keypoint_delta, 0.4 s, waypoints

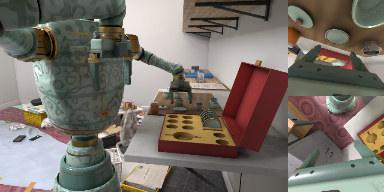R -88 102 592, 0 100 0, 63 0 78, 110. L 214 297 1142, 4 75 -66, 100 1 6, 94. Base. Camera 362, 0 23 97, 100 -1 0

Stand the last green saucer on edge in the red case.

R500500500501500499501500499 L488515517507487490507491486 B500500500
